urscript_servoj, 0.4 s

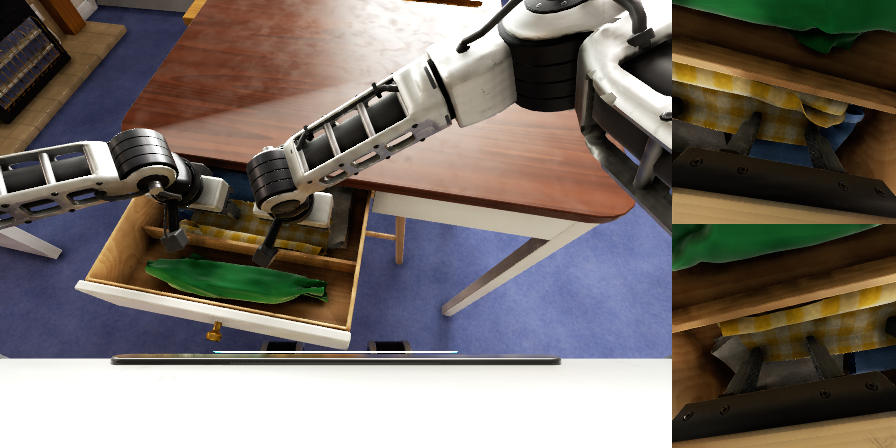R joints 84 -5 -122 91 66 -66 -62, 370 58 698, 26 -5 -96, 17 98 0, 60. L joints 49 57 -80 114 -132 68 52, 396 222 698, 25 -4 -97, 18 98 0, 60. Torso joints 337. Base. Head 0 62. Camera 104 0 1191, 47 0 -88, 0 -100 0
servoj([1.4661, -0.0938, -2.1260, 1.5953, 1.1585, -1.1442, -1.0812]) # right
rq_move(117) # right
servoj([0.8540, 0.9934, -1.3981, 1.9932, -2.3122, 1.1785, 0.9155]) # left
rq_move(117) # left
set_torso([0.337])
set_base([0.000, 0.000, 0.0000])
set_head([0.0002, 1.0814])

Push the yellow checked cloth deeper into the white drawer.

servoj([1.4634, -0.0932, -2.1281, 1.5917, 1.1554, -1.1400, -1.0816]) # right
servoj([0.8335, 0.9949, -1.3926, 1.9905, -2.3918, 1.1233, 0.9414]) # left
set_base([0.000, 0.000, 0.0002])
set_head([0.0002, 1.0796])
